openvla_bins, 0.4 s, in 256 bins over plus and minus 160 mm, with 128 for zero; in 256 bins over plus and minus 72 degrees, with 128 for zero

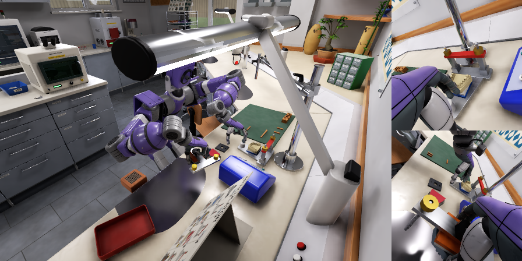R 4 123 834, 3 86 50, 85 -29 44, 59, tips 15 10 124, 24 83 126, 6 87 126, -10 43 56. L 217 58 1024, 7 91 40, -99 11 -9, 68, tips 15 -5 124, 24 -88 126, 6 -88 125, -10 -40 66. Base. Camera 690, -2 -84 -54

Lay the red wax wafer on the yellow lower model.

128 128 128 128 128 128 118 128 128 128 128 128 128 128 128 128 128 128 128 80 138 114 138 174 155 180 128 128 128 128 128 128 128 128 128 128 128 128 128 128 128
